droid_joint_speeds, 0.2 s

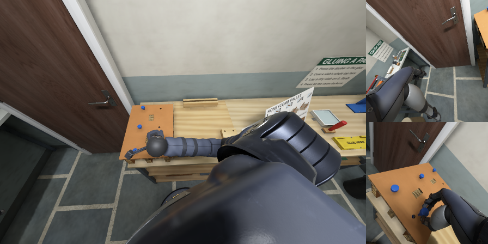R joints 13 21 -52 124 -12 -101 65, 405 -90 172, 0 -1 -100, 96 -26 0, 17, tips 15 31 124, 24 64 125, 6 63 125, -10 43 56, -22 42 51. L joints 41 108 -67 131 54 -33 49, 380 421 298, 0 0 -100, -100 0 0, 96, tips 15 12 123, 21 -106 124, 4 -106 125, -13 -107 122, -28 -104 102. Torso joints 916. Base. Head -38 55. Camera 108 -42 766, 45 -35 -82, -61 -79 0

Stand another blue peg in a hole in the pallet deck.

[-0.04, -0.03, -0.06, -0.16, -0.07, 0.16, 0.03, 0.98, 0.000, 0.000, 0.000, 0.000, 0.000, 0.000, 0.000, 0.000, 0.000, 0.000, 0.000, 0.000, 0.000, 0.000, 0.000, -0.01, 0.00, 0.00, -0.02, 0.01, 0.01, -0.02, 0.00, 0.000, 0.000, 0.000, 0.000, 0.000, 0.000, 0.000, 0.000, 0.000, 0.000, 0.000, 0.000, 0.000, 0.000, 0.000, 0.000, 0.000, 0.000, 0.00, 0.00, 0.00]
